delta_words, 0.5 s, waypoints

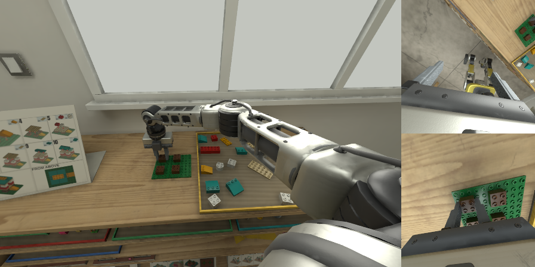R -171 431 431, 0 100 0, 100 0 6, 31. L -347 62 41, 0 100 0, 84 0 54, 110. Base. Head -33 35. Camera 459, 0 57 82, 100 0 0

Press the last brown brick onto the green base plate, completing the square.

R right 2 down 10 away 1 tipaway 0 close 10 L right 0 B500500500
